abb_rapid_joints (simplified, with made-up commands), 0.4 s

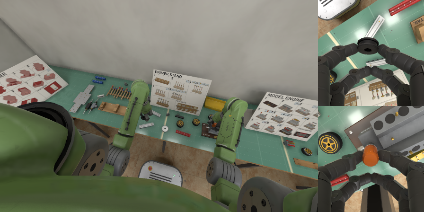R joints 10 -19 62 60 134 129 -119, 466 -262 127, 0 1 -100, -46 -89 -1, 16, tips 18 -16 146, 18 16 146, -18 5 141, -18 -5 142. L joints -2 -39 77 75 58 -146 -60, 402 189 192, 0 1 -100, 51 86 1, 26, tips 18 16 147, 18 -26 147, -18 -6 144, -18 7 144. Torso joints 820. Base. Camera 99 17 851, 50 13 -85, 26 -97 0
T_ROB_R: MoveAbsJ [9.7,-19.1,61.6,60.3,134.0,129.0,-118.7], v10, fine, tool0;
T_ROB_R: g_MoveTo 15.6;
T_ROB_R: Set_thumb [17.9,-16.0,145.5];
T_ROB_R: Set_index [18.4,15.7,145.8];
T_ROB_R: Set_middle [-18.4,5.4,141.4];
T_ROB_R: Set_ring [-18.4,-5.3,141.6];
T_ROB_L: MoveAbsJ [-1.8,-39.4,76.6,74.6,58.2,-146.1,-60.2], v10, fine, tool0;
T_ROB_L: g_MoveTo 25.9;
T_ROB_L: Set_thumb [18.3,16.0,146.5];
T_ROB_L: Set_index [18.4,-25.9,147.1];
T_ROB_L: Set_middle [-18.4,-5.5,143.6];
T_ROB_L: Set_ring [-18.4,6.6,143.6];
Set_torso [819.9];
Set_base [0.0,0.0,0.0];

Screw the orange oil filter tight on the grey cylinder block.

T_ROB_R: MoveAbsJ [7.9,-13.7,53.1,65.6,131.8,131.8,-70.3], v100, fine, tool0;
T_ROB_R: g_MoveTo 0.9;
T_ROB_R: Set_thumb [18.1,1.3,137.6];
T_ROB_R: Set_index [18.4,-11.3,132.5];
T_ROB_R: Set_middle [-18.4,-8.5,134.9];
T_ROB_R: Set_ring [-18.4,8.3,134.1];
T_ROB_L: MoveAbsJ [-1.8,-39.3,76.4,74.6,58.1,-146.0,-60.2], v10, fine, tool0;
T_ROB_L: g_MoveTo 11.0;
T_ROB_L: Set_thumb [18.3,6.7,143.2];
T_ROB_L: Set_index [18.4,-11.5,143.4];
T_ROB_L: Set_middle [-18.4,0.3,141.1];
T_ROB_L: Set_ring [-18.4,0.7,141.1];
Set_base [0.0,0.1,0.0];
